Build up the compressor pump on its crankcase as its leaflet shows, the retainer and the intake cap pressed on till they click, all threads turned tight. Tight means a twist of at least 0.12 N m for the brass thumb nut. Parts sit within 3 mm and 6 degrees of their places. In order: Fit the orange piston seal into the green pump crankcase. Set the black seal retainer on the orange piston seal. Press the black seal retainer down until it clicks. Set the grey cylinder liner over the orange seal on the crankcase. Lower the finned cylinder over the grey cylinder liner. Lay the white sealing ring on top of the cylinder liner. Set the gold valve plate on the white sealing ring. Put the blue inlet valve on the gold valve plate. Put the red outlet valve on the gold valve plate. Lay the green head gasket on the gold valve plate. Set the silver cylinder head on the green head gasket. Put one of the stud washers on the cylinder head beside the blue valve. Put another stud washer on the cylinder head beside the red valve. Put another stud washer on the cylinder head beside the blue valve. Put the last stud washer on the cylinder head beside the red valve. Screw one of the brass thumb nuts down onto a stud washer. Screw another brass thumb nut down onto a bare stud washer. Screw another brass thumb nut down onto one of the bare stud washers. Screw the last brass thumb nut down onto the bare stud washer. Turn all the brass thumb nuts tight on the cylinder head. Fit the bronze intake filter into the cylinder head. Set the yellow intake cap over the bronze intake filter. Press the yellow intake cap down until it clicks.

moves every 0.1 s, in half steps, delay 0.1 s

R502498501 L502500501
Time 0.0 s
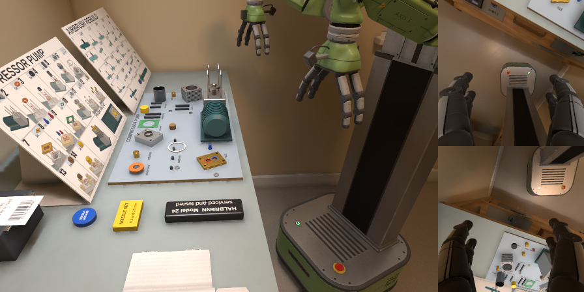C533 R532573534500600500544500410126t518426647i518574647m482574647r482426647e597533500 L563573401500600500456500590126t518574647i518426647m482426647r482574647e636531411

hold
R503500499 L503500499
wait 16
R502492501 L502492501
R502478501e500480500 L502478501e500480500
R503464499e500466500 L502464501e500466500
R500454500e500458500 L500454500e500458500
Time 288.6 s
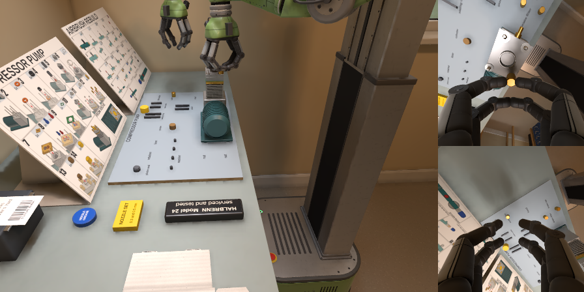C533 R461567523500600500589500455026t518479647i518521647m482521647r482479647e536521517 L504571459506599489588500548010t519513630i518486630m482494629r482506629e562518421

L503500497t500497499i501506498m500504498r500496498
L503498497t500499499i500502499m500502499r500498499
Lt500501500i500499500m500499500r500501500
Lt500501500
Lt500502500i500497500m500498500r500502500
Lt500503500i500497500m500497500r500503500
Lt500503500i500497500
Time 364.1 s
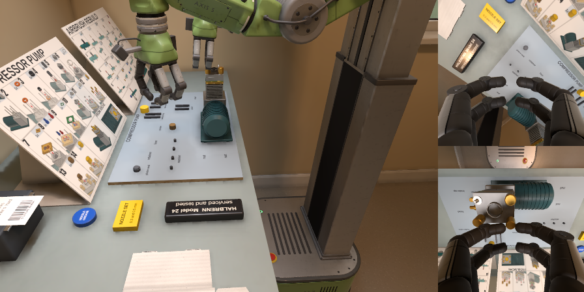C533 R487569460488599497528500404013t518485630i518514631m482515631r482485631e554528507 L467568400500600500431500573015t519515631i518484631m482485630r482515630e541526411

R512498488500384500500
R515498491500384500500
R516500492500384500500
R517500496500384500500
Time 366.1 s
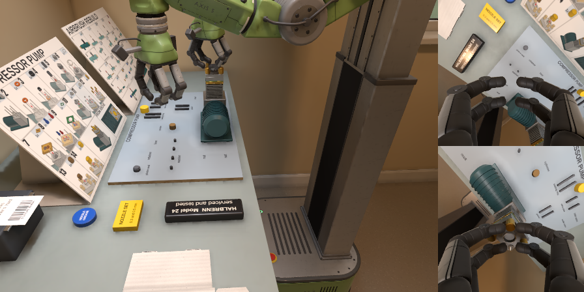C533 R493570466506599511411500546013t518485630i518514631m482515631r482485631e552516505 L467568400500600500431500573015t519515631i518484631m482485630r482515630e541526411

R502498501
Ri500497500m500497500r500503500
R504498502500502500500i500495500m500495500r500505500
R504500502500504500500i500495500m500495500r500505500
R504500502500508500500i500500499m500495500r500505500
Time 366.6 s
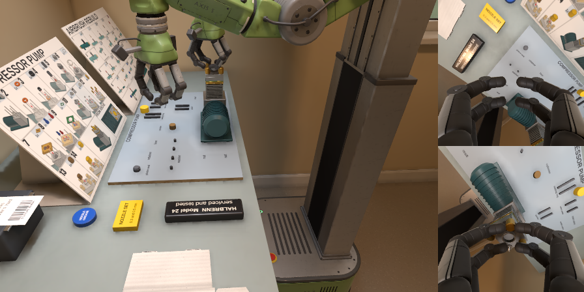C533 R493570466506599511411500546012t518485630i518513631m482512631r482488631e552516505 L467568400500600500431500573015t519515631i518484631m482485630r482515630e541526411

R504500500500510500500m500495500r500505500
R504500500500516500500m500495500r500505500
R505500498500524500500t500502500i500497499m500498499r500502499
R508500497500540500500t500504499i500493498m500496497r500504497
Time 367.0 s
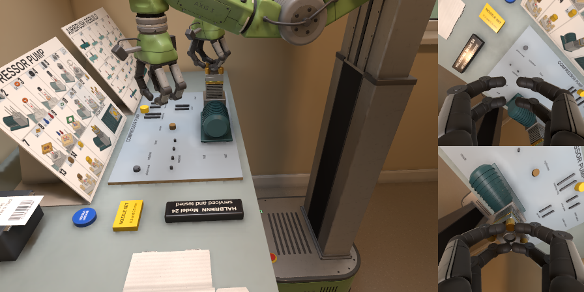C533 R494570466507599510416500555012t518485630i518513630m482507631r482493631e551517505 L467568400500600500431500573015t519515631i518484631m482485630r482515630e541526411

R509498495500560500500
R509500493500586500500t500504498i500491497m500495497r500505497
R509500489500606500500
R508500486500614500500m500496498r500504498
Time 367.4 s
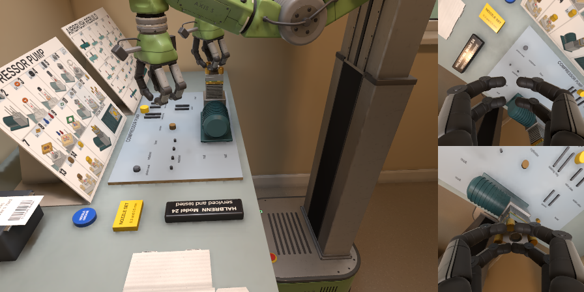C533 R495570464511599506453500588010t518486631i518512631m482506630r482494630e551520505 L467568400500600500431500573015t519515631i518484631m482485630r482515630e541526411

R505502483500616500500i500492496e499526502
R501502483500616500500e501518503
R498502484500616500500e503522503 Le498500499
R495500485500616500500i500490495m500495497r500505497
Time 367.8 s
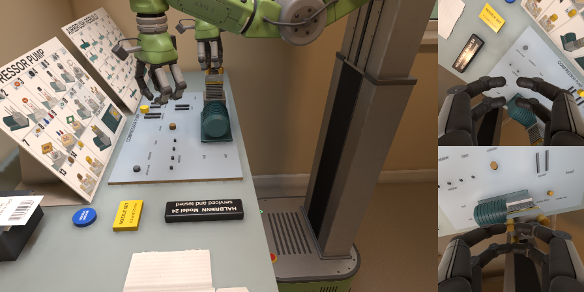C533 R495570460511599496534500594010t518487630i518513631m482506630r482494630e551525505 L467568400500600500431500573015t519515631i518484631m482485630r482515630e541527411

R491500485500616500500
R488502488500616500500t500506497i500489494m500493496r500507496
R486500492500616500500
R484500496500616500500
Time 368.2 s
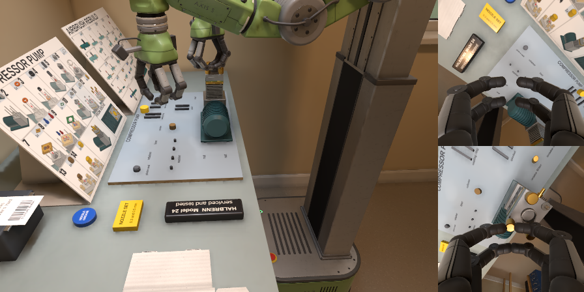C533 R493570458504599489593500537010t518487630i518513631m482506630r482494630e551532505 L468568400500600500431500573015t519515631i518484631m482485630r482515630e541527411

R484502498499616502500
R484502502499616502500
R485500505500616500500
R485502509500616500500
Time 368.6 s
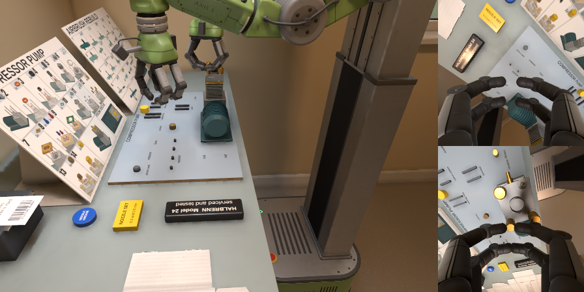C533 R490570458494599489590500456010t518487630i518513631m482506630r482494630e552538505 L468568400500600500431500573015t519515631i518484631m482485630r482515630e541527411

R488502512500616500500
R490502513499616502500
R493502517500616500500
R497502518500616500500e497490497
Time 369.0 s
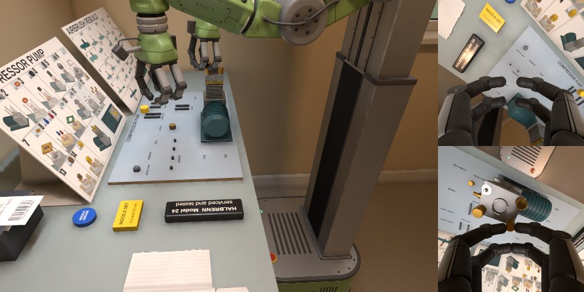C533 R487570460488599496527500404010t518486630i518513631m482506630r482494630e551540504 L468568400500600500431500573015t519515631i518484631m482485630r482515630e541527411

R499502517502616501500
R504502517502616501500
R508500518501616503500
R511502515499616502500
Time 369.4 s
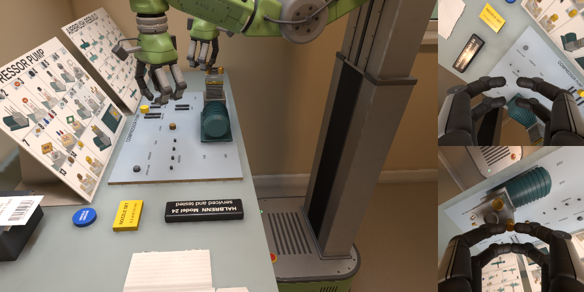C533 R488570464490599506447500415010t518486630i518512631m482506630r482494630e550538503 L468568400500600500431500573015t519515631i518484631m482485630r482515630e541526411

R514502512500618500500
R515502511500616500500
R517502507502608501500
R513502505502570501500
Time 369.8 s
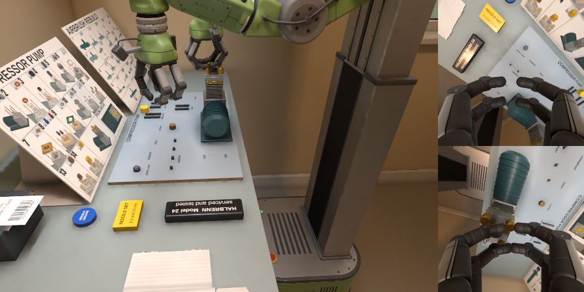C533 R490570466498599512402500482010t518486630i518512631m482506630r482494630e550532503 L467568400500600500431500573015t519515631i518484631m482485630r482515630e541526411

R507502505500528500500
R503502503
hold
Rt500504498i500491495m500495497r500505497
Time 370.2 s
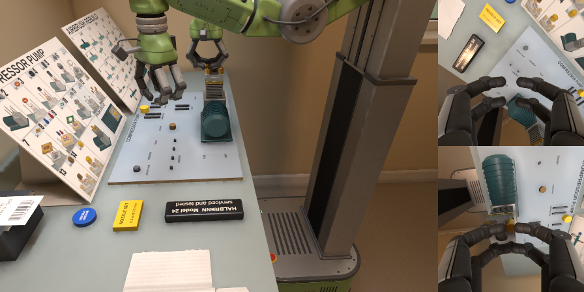C533 R491570466500599512400500504010t518486630i518512631m482506630r482494630e550531503 L467568400500600500431500573015t519515631i518484631m482485630r482515630e541526411

R503500503t500501499i500497498m500498499r500502499
R503498503t500499500i500501500m500501500r500499500
R501496503500494500500t500498500
R501494503500484500500t500497500i500502500m500502500r500498500e502484501 Le498502499
R495496502500448500500t500497500i500503500m500505500r500495500
